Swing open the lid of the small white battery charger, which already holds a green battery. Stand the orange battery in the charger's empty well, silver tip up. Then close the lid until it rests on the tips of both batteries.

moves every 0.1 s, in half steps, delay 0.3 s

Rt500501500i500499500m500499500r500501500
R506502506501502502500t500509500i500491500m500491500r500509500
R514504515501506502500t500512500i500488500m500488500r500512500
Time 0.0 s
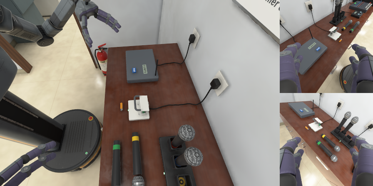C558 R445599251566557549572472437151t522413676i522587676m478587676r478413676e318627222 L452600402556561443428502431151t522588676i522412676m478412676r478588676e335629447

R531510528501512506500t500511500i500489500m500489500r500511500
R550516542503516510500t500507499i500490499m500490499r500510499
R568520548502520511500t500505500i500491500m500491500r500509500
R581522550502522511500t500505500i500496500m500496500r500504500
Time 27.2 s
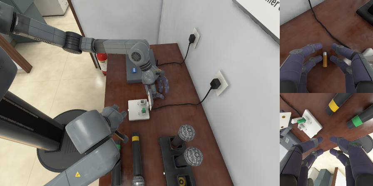C558 R470637300504590543442537427019t522481676i522519676m478519676r478481676e386619218 L528658348547581465441500420025t522522676i522478676m478478676r478522676e401620414

hold
L501500502500498500500
L502500503
L503502505500496500500
L504502507
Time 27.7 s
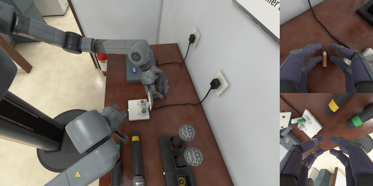C558 R470637300504590543442537427019t522481676i522519676m478519676r478481676e386619218 L528658348547581465441500419025t522522676i522478676m478478676r478522676e400620414

L503504505500498500500
hold
hold
Lt500495500i500504500m500504500r500495500
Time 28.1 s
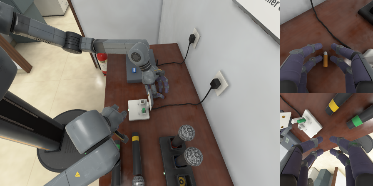C558 R470637300504590543442537427019t522481676i522519676m478519676r478481676e386619218 L528658349548581466443500418025t522522676i522478676m478478676r478523676e401620414

R500500500 Lt500494500i500505500m500505500r500494500
Lt500494500i500505500
Lt500494500i500505500m500505500r500494500
Lt500494500i500505500m500505500r500494500
Lt500494500i500505500m500505500r500494500
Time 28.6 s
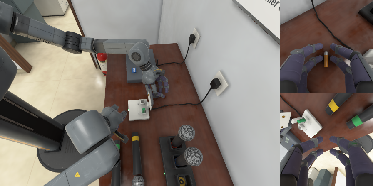C558 R470637300504590543442537427019t522481676i522519676m478519676r478481676e386619218 L529658349548581466443499418017t522517676i522482676m478482676r478520676e401620414

Lt500494500i500505500m500505500r500493500
Lt500495500i500505500m500501500r500498499
Li500505500
Lt500499499i500501499m500503499r500496498
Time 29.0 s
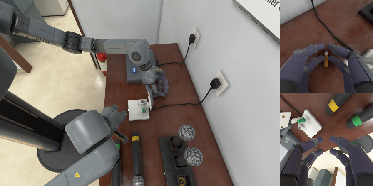C558 R470637300504590543442537427019t522481676i522519676m478519676r478481676e386619218 L529658349548581466443499418005t522511676i522486676m478486676r478516677e401620414

Lt500496497i500505497m500507497r500491497
Lt500496498m500506498r500491498
Li500504498m500506498
hold
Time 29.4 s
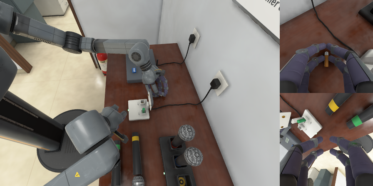C558 R470637300504590543442537427019t522481676i522519676m478519676r478481676e386619218 L529658349548581466443500418000t522507676i522490676m478487676r478515676e401620414

hold
L500502500
L500500500
L499496503
L498488504500504500500
L491482505500508500500t500498499
L476486510500518500500
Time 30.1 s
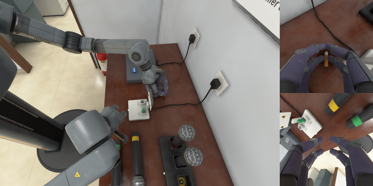C558 R470637300504590543442537427019t522481676i522519676m478519676r478481676e386619218 L529658349548581466443500418000t522506676i522490675m478487676r478514677e401620415

L459490513500528500500
L450494513500532500500e474512527
L444496507500532500500e472514523
L437498503500530500500e470514527
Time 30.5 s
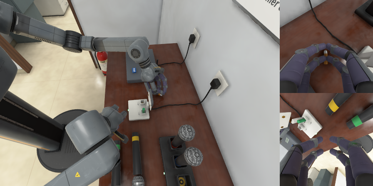C558 R470637300504590543442537427019t522481676i522519676m478519676r478481676e386619218 L525655351544581462435500424000t522506676i522490675m478491675r478508675e398620419

L433498497500528500500e470512527
L430500492498528501500i500503499e469512525
L428500492498526501500e469510523
L425500491499526503500e469510523
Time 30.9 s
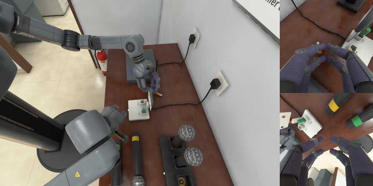C558 R470637300504590543442537427019t522481676i522519676m478519676r478481676e386619218 L511654352535581453419501441000t522506676i522490675m478491675r478508675e391623425

L426500488501526502500e471508522
L426500488500526500500e473508521
L427500487498528501500e473506518
L431500485499526503500e478506513
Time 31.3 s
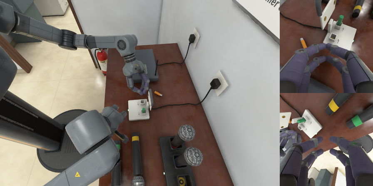C558 R470637300504590543442537427019t522481676i522519676m478519676r478481676e386619218 L494654350525581447409501458000t522506676i522490675m478491675r478508675e384625431

L435502480501524502500
L446504471501520502500
L458504460498518501500
L473504453498514501500
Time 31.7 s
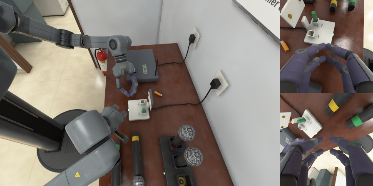C558 R470637300504590543442537427019t522481676i522519676m478519676r478481676e386619218 L478654346514581443403501477000t522506676i522490676m478491675r478508675e378627434

L484504454501508502500
L491506457501506502500
L492508463500506500500
L495510475e502510483
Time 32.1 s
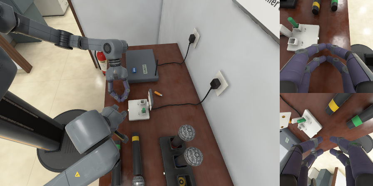C558 R470637300504590543442537427019t522481676i522519676m478519676r478481676e386619218 L470655339507581441401500488000t522506676i522490676m478491675r478508675e378628433

L498510489
L498508497t500498499
L500506500
hold
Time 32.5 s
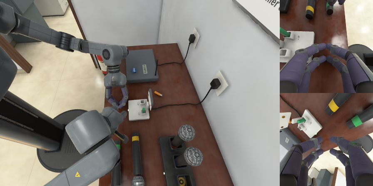C558 R470637300504590543442537427019t522481676i522519676m478519676r478481676e386619218 L468657331505581442400500492000t522506676i522490676m478491675r478508675e381629428

hold
hold
L500494507t500500499i500502499m500501499r500500499
L503488517497498499500t500506500i500497500m500496500r500505500
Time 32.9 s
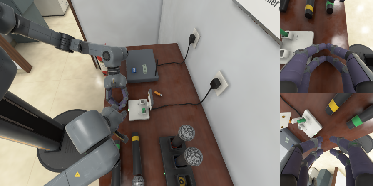C558 R470637300504590543442537427019t522481676i522519676m478519676r478481676e386619218 L468658330505581442400500492000t522506676i522490675m478491675r478508675e380630428

L508478530496494498500t500512500i500491500m500491501r500510501
L513470541496490498500t500513500i500489500m500489501r500511501
L525466550494486497500i500492501m500492501
L541468550492482495500
L558478543492478495500t500500501e495500503
